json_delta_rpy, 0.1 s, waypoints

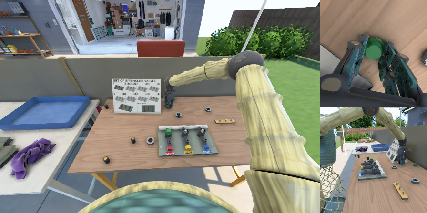R 883 -83 34, 1 -1 -100, -87 -49 0, 31. Base. Head 0 41. Camera 135 -1 666, 76 -1 -65, -1 -100 0

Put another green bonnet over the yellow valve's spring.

{"arm": {"position": {"x": -0.1, "y": 0.7, "z": 0.5}, "rotation": {"roll": 0.5, "pitch": 0.3, "yaw": 0.0}, "grip": 0.21}, "base": {"forward": 0.2, "left": 0.0, "turn_left": 0.0}}
